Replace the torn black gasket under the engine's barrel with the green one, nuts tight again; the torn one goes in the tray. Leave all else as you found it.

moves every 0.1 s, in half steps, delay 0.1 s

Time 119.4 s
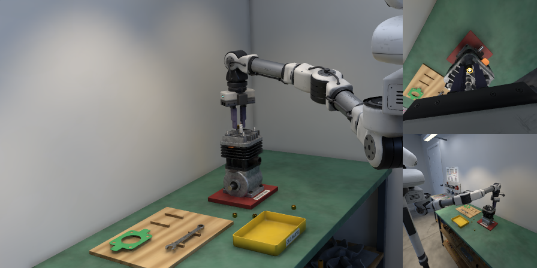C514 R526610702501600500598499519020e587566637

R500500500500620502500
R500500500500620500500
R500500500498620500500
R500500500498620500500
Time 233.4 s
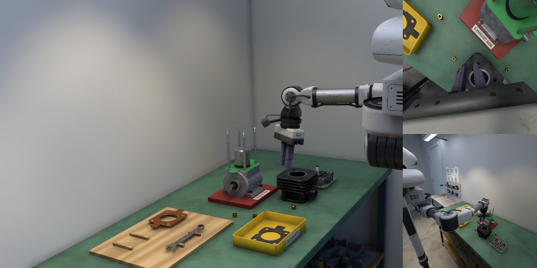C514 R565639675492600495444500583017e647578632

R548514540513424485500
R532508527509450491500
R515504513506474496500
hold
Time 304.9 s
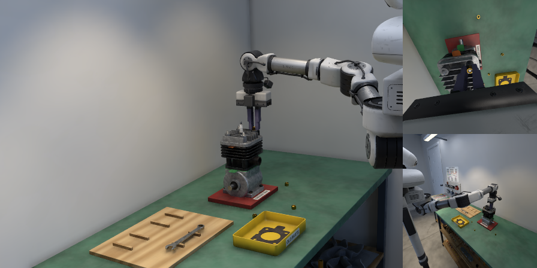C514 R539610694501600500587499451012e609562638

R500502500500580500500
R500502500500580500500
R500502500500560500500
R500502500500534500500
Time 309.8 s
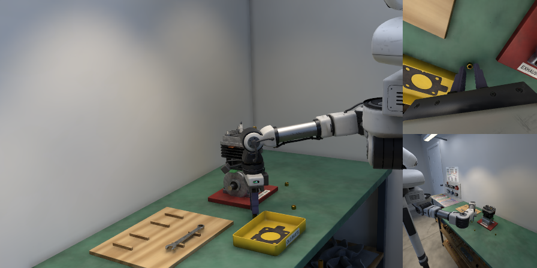C514 R533666642501600500492500600020e621596641

R500514502
R500506500
hold
R500500500500500500480
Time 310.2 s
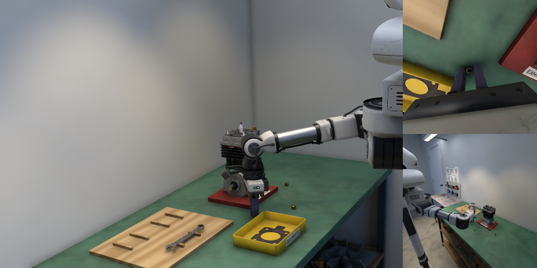C514 R533669642501600500492500600020e621596641

hold
hold
hold
hold
hold
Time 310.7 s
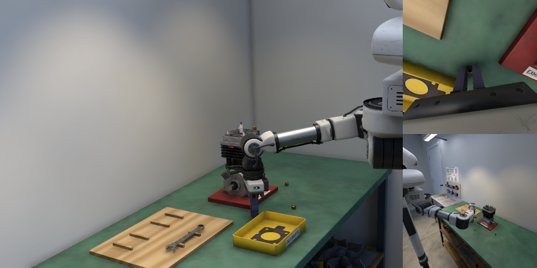C514 R533669642501600500492500600012e621596641

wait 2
R500482500500492500500
R500462500500482500500
R500428500500466502500
R500400500500454502500
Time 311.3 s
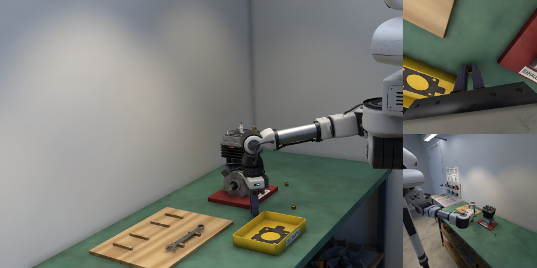C514 R533663642501600500483500599012e622592641

R502382498500444500500
R500376498500440500500e502446498
R500372500500438500500
R500372500500440500500
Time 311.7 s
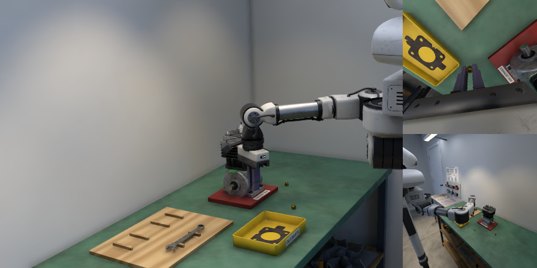C514 R533638642500600500445500583012e623580640

R500374500500440498500
R498378504500438498500
R494392519500438500500e485434487
R487410533500438500500e479440488
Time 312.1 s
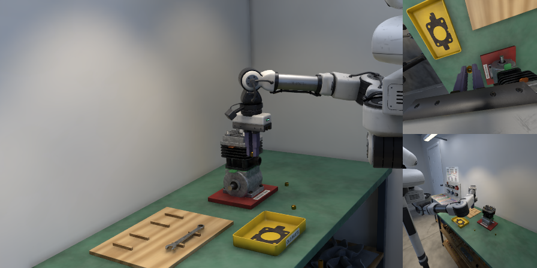C514 R532611643500600500414500551012e621567638

R477432556500438500500
R467456579500438500500
R460478600500438500500
R455492614502438500500
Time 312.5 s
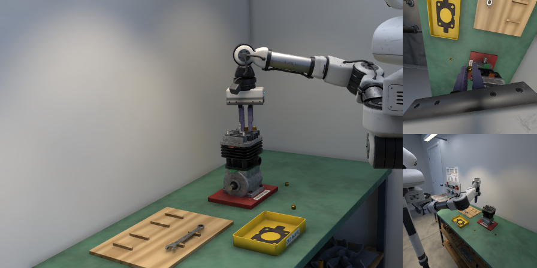C514 R527598656501600499400501508012e610563638

R454500620504438502500
R454506618504440502500
R464520595504448500500
R475532564502460500500
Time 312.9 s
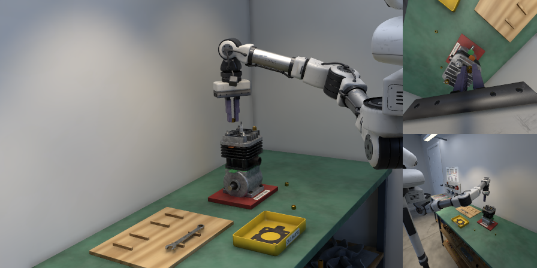C514 R518598680500600499406500465012e591565638

R489526535502478500500
R497510514502492500500
R500502502
hold
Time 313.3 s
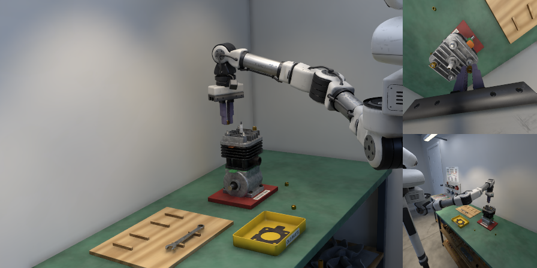C514 R516602686501600500412500452012e588567637

R500504500
R498512500
R498520500
R500522500
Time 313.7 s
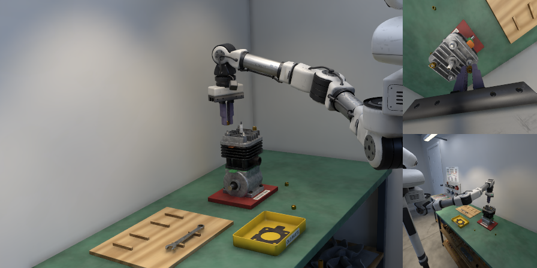C514 R516604686501600500412501452012e588568638

R500520500
R500516500
R500512500
R500510500
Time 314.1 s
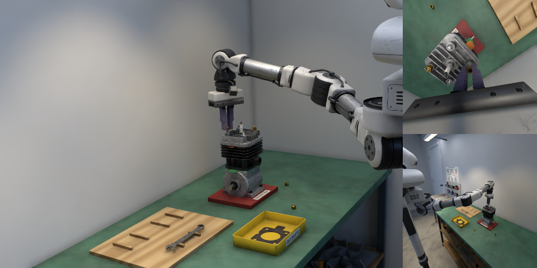C514 R516608686501600500412501452012e589570638

R500510500
hold
hold
hold
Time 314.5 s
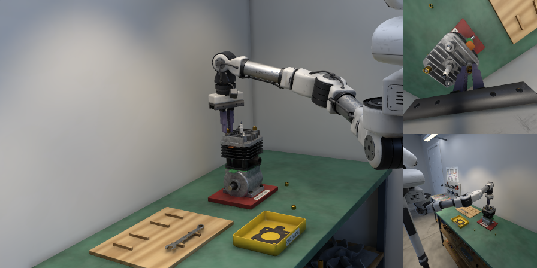C514 R516609686501600500412501452012e589570638

R500500500500548500500
R500500500500596500500
R500500500500616500500
R500500500500616500500
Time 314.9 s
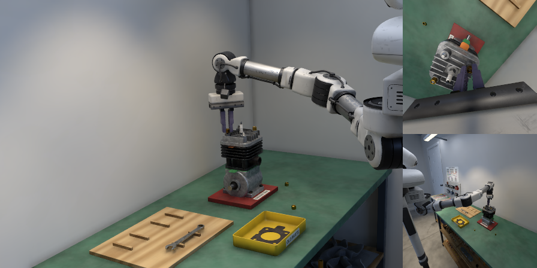C514 R516609686501600500400501505012e589570638

R500500500500616500500
R500500500500618502500
R500500500500618502500
R500500500500618500500
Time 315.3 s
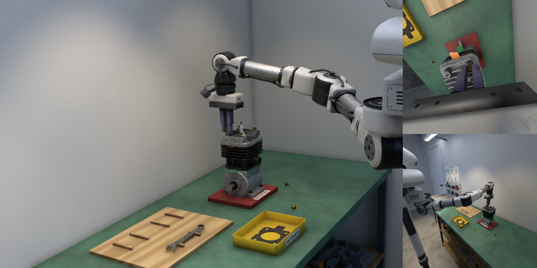C514 R516609686501600500438500578012e590569638

R500500500500618500500
R500500500500618500500
R500500500500618500500
R500500500500618502500
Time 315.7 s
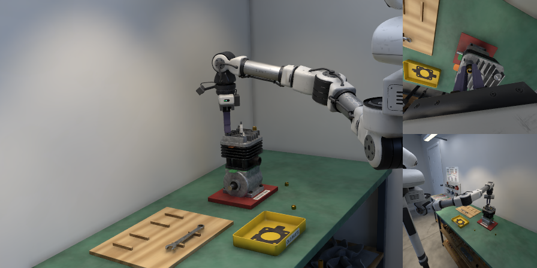C514 R516609686501600500519500598012e589568638

R500500500500618502500
R500500500500618500500
R500500500500618500500
R500500500500618500500
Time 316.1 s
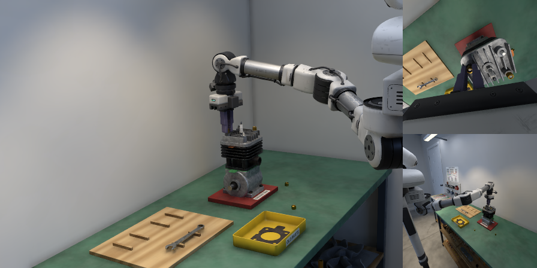C514 R516609686501600501587499549012e590566638

R500500500498618500500
R500500500498618500500
R500500500500616500500
R500500500500616500500
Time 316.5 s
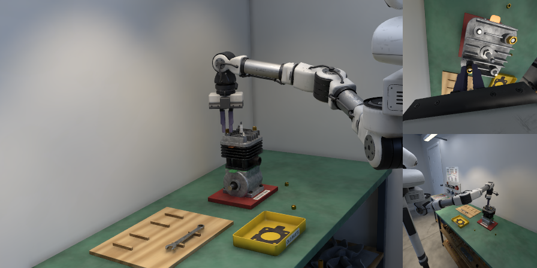C514 R516609686501600500594499467012e590565637

R500500500500618500500e500500500
R500500500500618500500
R500500498498618500500
R500500498500612500510
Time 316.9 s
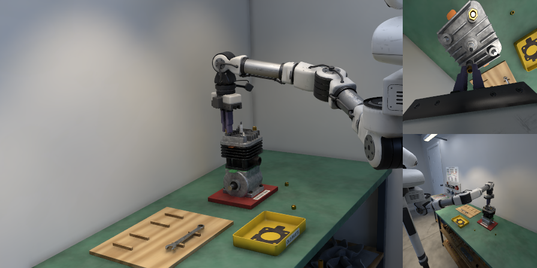C514 R516609686501600500536500407012e590564637

R500500498500572500508
hold
hold
hold
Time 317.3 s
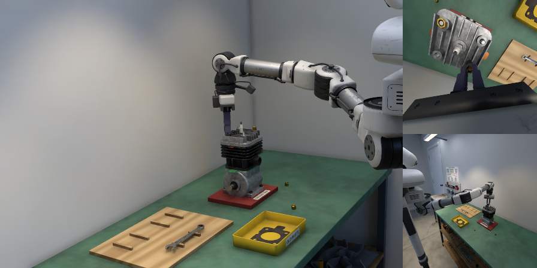C514 R516609686501600500505500400020e590564637

hold
R500500502500492500500
R500500502500452500500
R500500500500408500500
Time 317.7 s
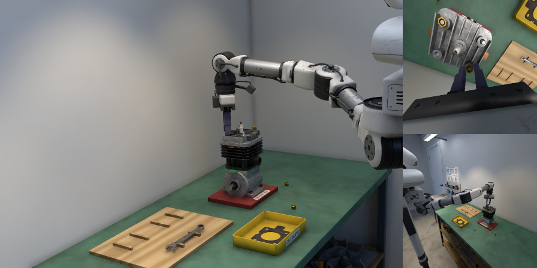C514 R516609686501600500519500402020e590564637

R500502500500386500500
R500500500500382500500
R500500500500380500500
R500500500500380500500
